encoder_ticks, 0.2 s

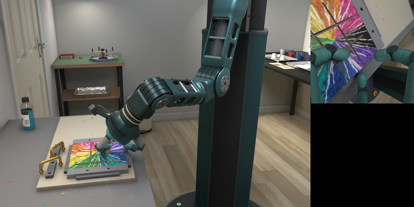R joints 25 11 91 -38 -76 170, 343 -293 755, -53 -45 -72, -80 55 24, 49, tips 0 -34 139, 27 16 137, -29 17 138. Torso joints 613. Base. Camera 1083 68 1150, -90 -29 -32, -30 95 -1
2327,2168,3087,1619,1181,3987,49,0,-34,139,27,16,137,-29,17,138,613,0,0,2048

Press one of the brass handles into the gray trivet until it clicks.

2334,2177,3071,1614,1199,3991,51,0,-34,138,29,17,138,-30,17,138,613,0,0,2048
